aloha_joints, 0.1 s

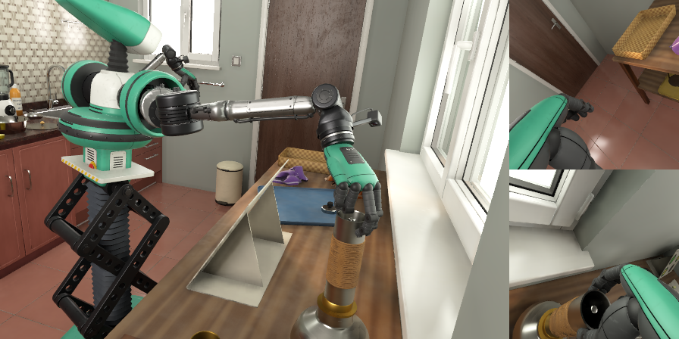R joints 85 121 -72 54 -119 76 -131, -19 -893 319, 0 0 -100, -42 -91 0, 49, tips 15 13 125, 24 77 125, 6 78 125, -10 42 56, -22 42 51. L joints 64 47 -25 100 52 -101 25, 546 295 367, 0 0 -100, -100 0 0, 96, tips 15 12 123, 21 -106 124, 4 -106 125, -13 -107 122, -28 -104 102. Torso joints 302. Base. Camera -602 -1156 597, 72 62 -30, 67 -74 7
[1.118, 0.816, -0.428, 1.749, 0.906, -1.764, 0.432, 1.00, 0.015, 0.012, 0.123, 0.021, -0.106, 0.124, 0.004, -0.106, 0.125, -0.013, -0.107, 0.122, -0.028, -0.104, 0.102, 1.476, 2.113, -1.254, 0.950, -2.085, 1.331, -2.281, 0.51, 0.015, 0.013, 0.125, 0.024, 0.077, 0.125, 0.006, 0.078, 0.125, -0.010, 0.042, 0.056, -0.022, 0.042, 0.051, 0.302, 0.000, 0.000, 0.000]

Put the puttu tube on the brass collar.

[1.118, 0.816, -0.428, 1.749, 0.906, -1.764, 0.432, 1.00, 0.015, 0.012, 0.123, 0.021, -0.106, 0.124, 0.004, -0.106, 0.125, -0.013, -0.107, 0.122, -0.028, -0.104, 0.102, 1.479, 2.119, -1.259, 0.959, -2.084, 1.330, -2.277, 0.36, 0.016, 0.023, 0.124, 0.024, 0.073, 0.125, 0.006, 0.072, 0.124, -0.011, 0.042, 0.057, -0.021, 0.042, 0.051, 0.302, 0.000, 0.000, 0.000]
